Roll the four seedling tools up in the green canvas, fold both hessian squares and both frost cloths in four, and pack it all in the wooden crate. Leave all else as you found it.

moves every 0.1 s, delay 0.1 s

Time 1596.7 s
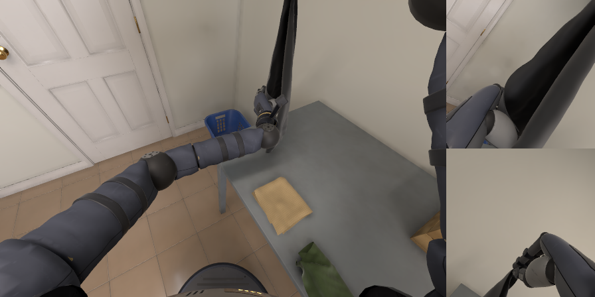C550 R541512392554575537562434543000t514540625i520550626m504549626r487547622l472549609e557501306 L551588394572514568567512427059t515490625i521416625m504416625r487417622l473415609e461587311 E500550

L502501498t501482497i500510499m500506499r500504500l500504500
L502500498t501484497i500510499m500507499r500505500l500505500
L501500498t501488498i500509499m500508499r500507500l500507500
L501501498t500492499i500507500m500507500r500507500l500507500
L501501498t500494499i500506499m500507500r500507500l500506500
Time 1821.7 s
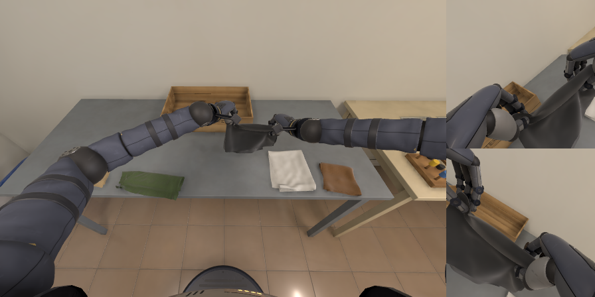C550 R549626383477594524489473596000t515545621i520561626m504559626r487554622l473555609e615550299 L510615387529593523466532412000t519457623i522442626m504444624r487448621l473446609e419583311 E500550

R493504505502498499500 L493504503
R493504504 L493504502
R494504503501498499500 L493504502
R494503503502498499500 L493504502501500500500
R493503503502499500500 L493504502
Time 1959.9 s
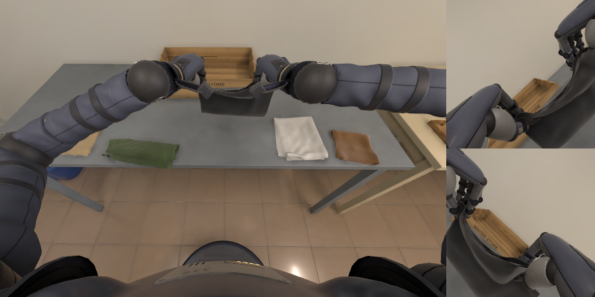C555 R526578368486588545474453584000t515537625i519552626m505551626r488547622l473549609e616540299 L485578368515588545472547416000t514464625i518450626m504450626r487453622l473451610e398574303 E500555

B512500500
B524500501
B536500501
B546500501
B554500501
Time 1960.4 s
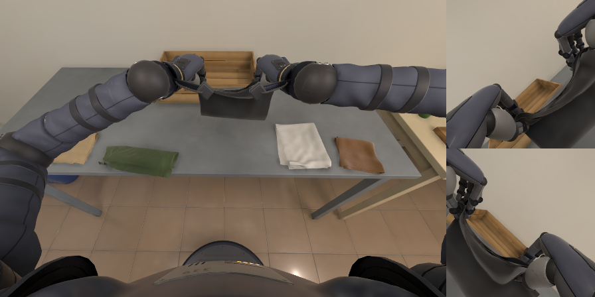C555 R526578368486588545474453584000t515537625i519552626m505551626r488547622l473549609e616540297 L485578368515588545472547417000t514464625i518450626m504450626r487453622l473451610e398574301 E500555

B559500502
B562500502
B561500502
B558500502
B552500502
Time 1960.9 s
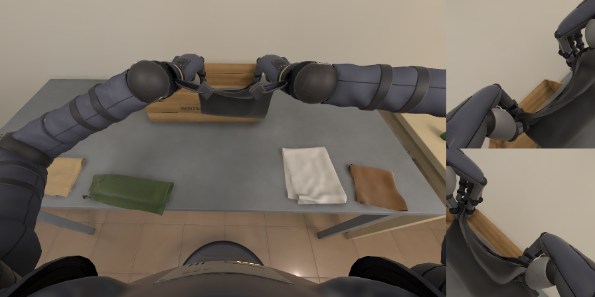C555 R526578368486589544474454585000t515537625i519552626m505551626r488547622l473549609e616540298 L485578368515588544472547416000t514464625i518450626m504450626r487453622l473451610e398574303 E500555

B544500502
B534500501
B522500500
B509500500
hold
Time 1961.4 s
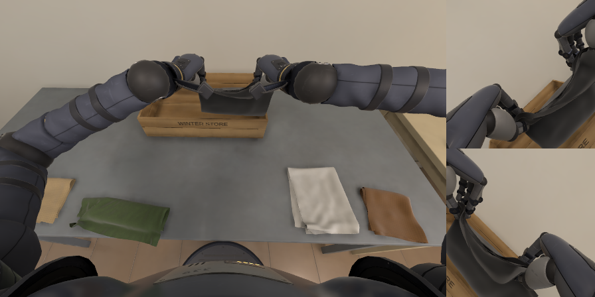C555 R526578368486589544474454585000t515537625i519552626m505551626r488547622l473549609e616539298 L485578368515588544472547416000t514464625i518450626m504450626r487453622l473451610e398574302 E500555

hold
hold
hold
hold
hold
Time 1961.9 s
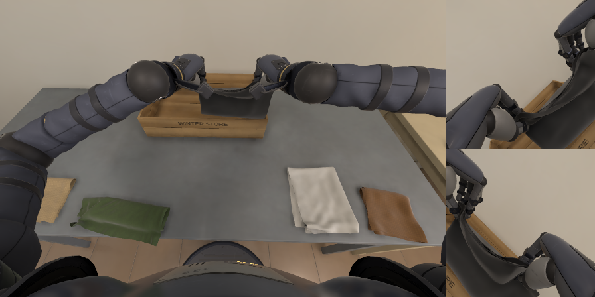C555 R526578368486588544474453584000t515537625i519552626m505551626r488547622l473549609e616540298 L485578368515588544472547416000t514464625i518450626m504450626r487453622l473451610e398574303 E500555

hold
hold
hold
hold
hold
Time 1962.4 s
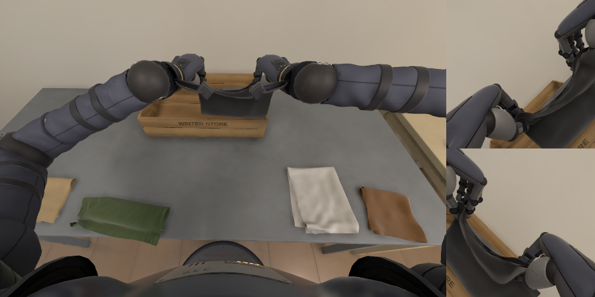C555 R526578368486588545474453584000t515537625i519552626m505551626r488547622l473549609e616540299 L485578368515588545472547416000t514464625i518450626m504450626r487453622l473451610e398574303 E500555

hold
hold
hold
hold
hold
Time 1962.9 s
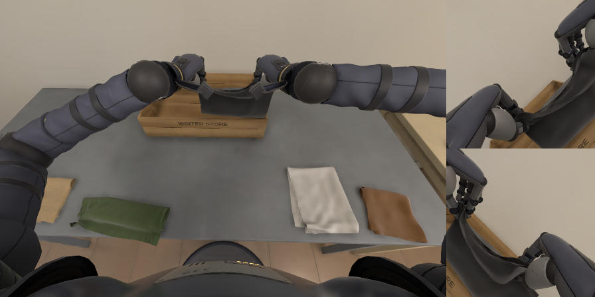C555 R526578368486588545474453584000t515537625i519552626m505551626r488547622l473549609e616540299 L485578368515588545472547416000t514464625i518450626m504450626r487453622l473451610e398574303 E500555

hold
hold
hold
hold
hold
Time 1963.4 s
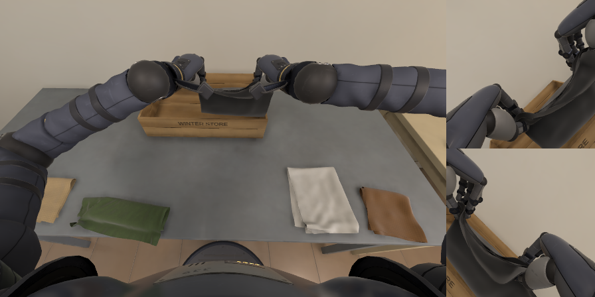C555 R526578368486588545474453584000t515537625i519552626m505551626r488547622l473549609e616540299 L485578368515588545472547416000t514464625i518450625m504450626r487453622l473451610e398574303 E500555

hold
hold
hold
hold
hold
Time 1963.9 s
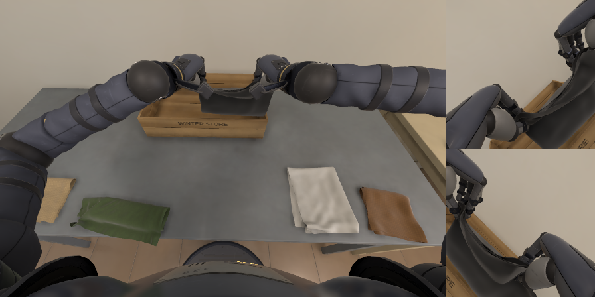C555 R526578368486588545474453584000t515537625i519552626m505551626r488547622l473549609e616540299 L485578368515588545472547416000t514464625i518450626m504450626r487453622l473451610e398574303 E500555

hold
hold
hold
hold
hold
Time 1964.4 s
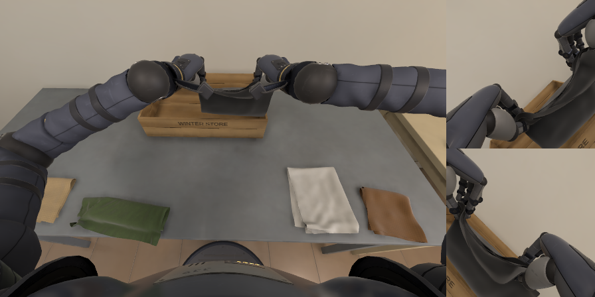C555 R526578368486588545474453584000t515537625i519552626m505551626r488547622l473549609e616540299 L485578368515588545472547416000t514464625i518450626m504450626r487453622l473451610e398574303 E500555

hold
hold
hold
hold
hold
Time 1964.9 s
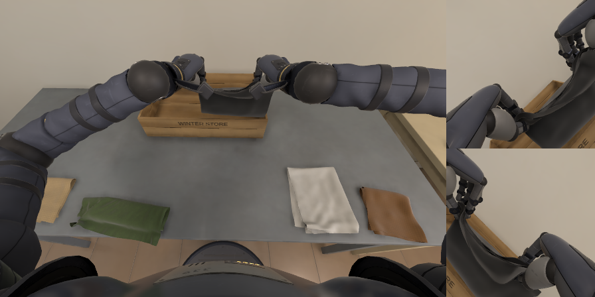C555 R526578368486588545474453584000t515537625i519552626m505551626r488547622l473549609e616540299 L485578368515588545472547416000t514464625i518450626m504450626r487453622l473451610e398574303 E500555

hold
hold
hold
hold
hold
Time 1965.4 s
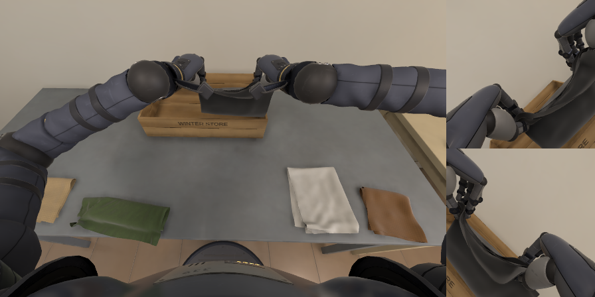C555 R526578368486588545474453584000t515537625i519552626m505551626r488547622l473549609e616540299 L485578368515588545472547416000t514464625i518450626m504450626r487453622l473451610e398574303 E500555

hold
hold
R498507506499500500500 L498507506499500500500
R495514513498500499500 L496514514498500501500
R494521519497501499500 L494522520497500502500
R493525522496501499500 L494526523496501501500
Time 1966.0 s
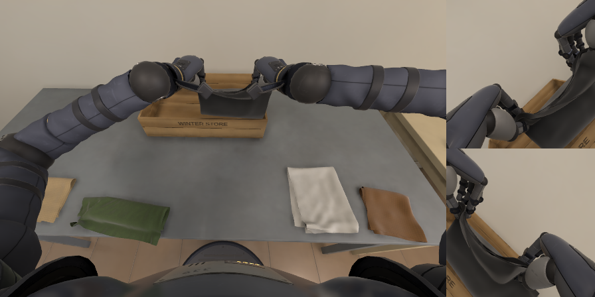C555 R525581371487589543473455585000t515537625i519552626m505551626r488547622l473549609e614541301 L484581371515589543471546416000t514464625i518450626m504450626r487453622l473451610e398575303 E500555

R495526520496500499500 L495526521496501501500
R497525516497500499500e490507509 L497525517496500501500
R499524513497500499500e490505508 L499524513497500501500
R501523511497500499500 L500523511497500501500
R501523511497500499500 L501523511497500501500e506503502
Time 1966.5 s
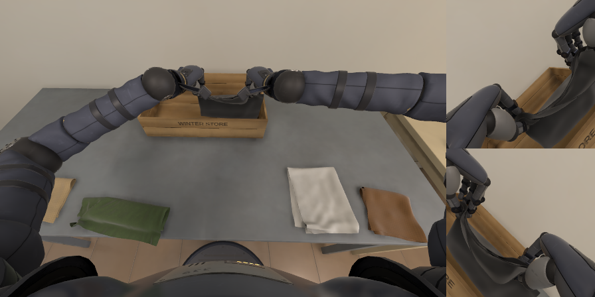C555 R523595380489592537473462588000t515537625i519552626m505551626r488547622l473549609e608545307 L482595381513592536470538413000t514464625i518450626m504450626r487453622l473451610e400578303 E500555

R501522511497500499500 L501522511497500501500
R501521512498500499500 L500521512498500501500
R501520513498501499500 L500521512498500501500
R500519514 L500519513
R501519514499500500500 L500519515499500501500
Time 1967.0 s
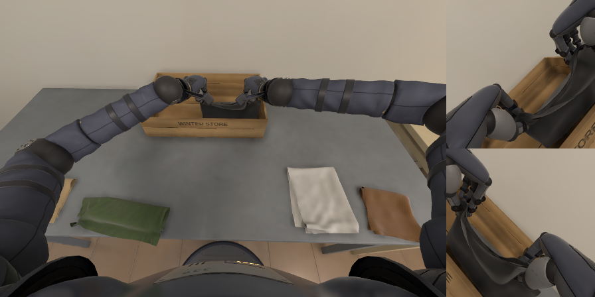C555 R523608387491594532473467590000t515537625i519552626m505551626r488547622l473549609e603550310 L483608388511594531469533411000t514463625i518450626m504450626r487453622l473451610e404581304 E500555

R501519514499500500500 L500518515499500501500
R501518515499500500500 L500517514
R500516514 L501516514
R500515514e490505505 L500516515500500500500
R500515514 L500515515
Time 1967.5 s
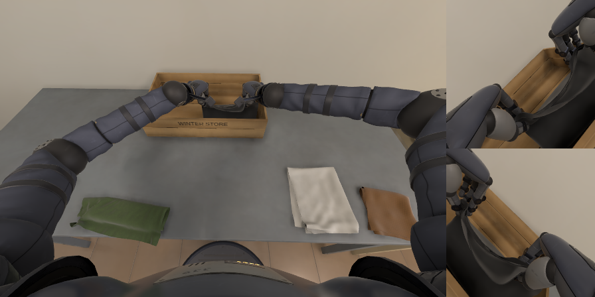C555 R524619396491595530473469591000t515537625i519552626m505551626r488547622l473549609e596556314 L483619397510595529468531410000t514463625i518450626m504450626r487453622l473451610e411584307 E500555

R501513515500500500500 L500513515
R501513515 L500512514
R501512515 L500512514
R500512514 L500512514
R501512513 L500512514
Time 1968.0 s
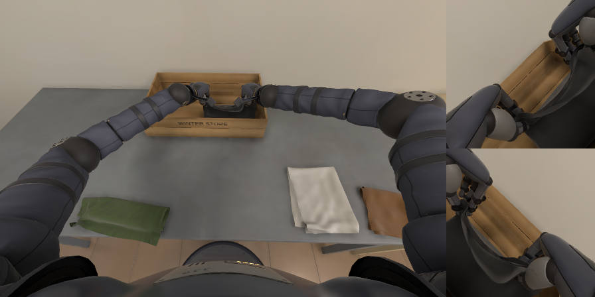C555 R524626404491595529472469591000t515537625i519552626m505551626r488547622l473549609e591559316 L483626404510595529468531410000t514463625i518450626m504450626r487453622l473451610e416585309 E500555

R501512512 L500512513e511497505
R501511512 L500511512
R500511511 L500511511
R500511511 L500512510
R501510510 L500510509
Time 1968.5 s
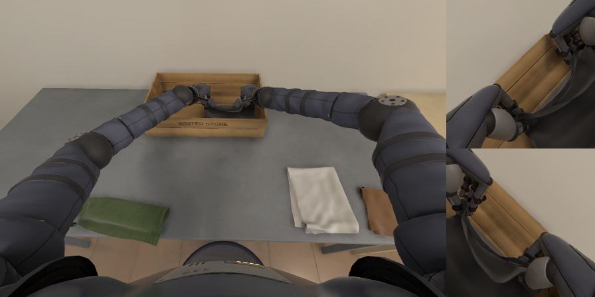C555 R524633411491595529472469591000t515537625i519552626m505551626r488547622l473549609e583564318 L483633412510595529468531410000t514463625i518450626m504450626r487453622l473451610e424585312 E500555

R500509508 L500508508
R500506505 L500506506
R500504503 L500504504
R501502502
L499501501
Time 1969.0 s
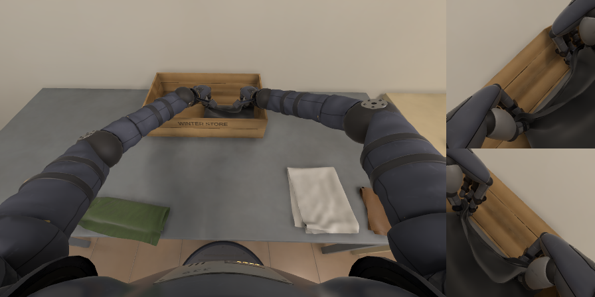C555 R524637414491595529473469591000t515537625i519552626m505551626r488547622l473549609e579566319 L483637415510595529468531410000t514463625i518450626m504450626r487453622l473451610e428585313 E500555

hold
L500500500
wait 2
Rt502519493i501489496m500495497r500502500l499502500 Lt503481493i502510496m500504497r500498500l499498500
Rt501509497i502498499m499501498r500506500l499505500 Lt502491497i502500499m500498498r500493500l500495500
Rt500502499i502506500m499505499r500508500l499508500 Lt501498499i501495500m500495499r500492500l500492500
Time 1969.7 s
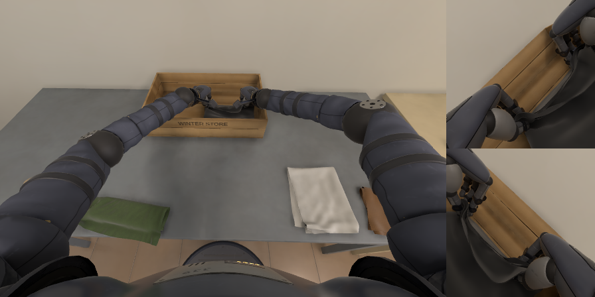C555 R524637415491595530473469591001t515537625i520553626m504552626r488550622l472551609e579566319 L483637416510595529468531410000t515462625i521448626m504448625r487451622l472449609e428585313 E500555

Rt500501499r500507500l500506500 Lt500500499m500495499r500493500
Ri501502499m500503500l500504500 Li500497499m500497500l500495500
R499499500t500496500i500502499m500504500r500505500l501505500 Lt500504500i500495499m500496501r500495500l500495500
R499498501 L500499501i500496500l500496500
R500498502t500496500i500503500m500503500r500504500l500505500 L500498502t500505500i500496500m500496500r500495500l500495500
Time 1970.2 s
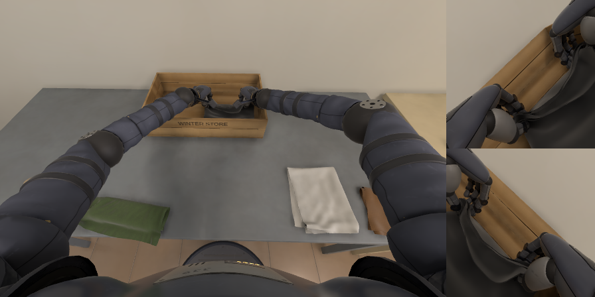C555 R524637415491595530473469591007t515536624i521558625m504558625r488558622l472560609e579566319 L483637416510595529468531410007t515464624i521441625m504442625r487442622l473440609e428585313 E500555

R500498503t500496500i500504500m500504500r500504500l500504500 L501497503t500504500i500497500m500496500r500496500l500496500
R500498504t500496500i500504500r500504500l500504500 L501497504t500504500i500497500m500496500r500496500l500496500
R500497504t500495500i500505500m500505500r500505500l500505500 L500497504t500504500i500496500m500495500r500496500l500495500
R500497505 L500497504t500504500i500496500r500496500
R500496506t500494500i500506500m500506500r500505500l500505500 L500497506t500506500i500494500m500495500r500495500l500495500
